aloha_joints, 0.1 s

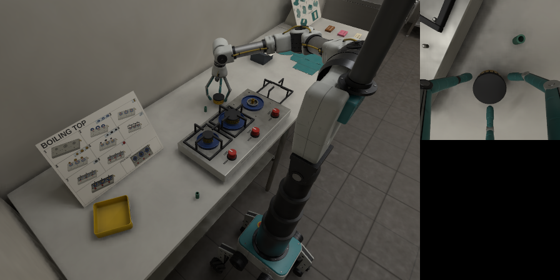R joints 69 44 -87 86 75 -77 43, 622 -292 39, 0 0 -100, 100 0 0, 80, tips 0 -47 200, 40 23 200, -40 23 200. Torso joints 496. Base. Camera -93 636 946, 43 -52 -73, -76 -65 1
[1.204, 0.775, -1.522, 1.499, 1.311, -1.348, 0.752, 0.46, 0.000, -0.047, 0.200, 0.040, 0.023, 0.200, -0.040, 0.023, 0.200, 0.496, 0.000, 0.000, 0.000]

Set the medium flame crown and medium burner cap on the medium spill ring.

[1.180, 0.761, -1.527, 1.472, 1.298, -1.322, 0.744, 0.46, 0.000, -0.047, 0.200, 0.041, 0.023, 0.200, -0.041, 0.024, 0.200, 0.496, 0.000, 0.000, 0.000]
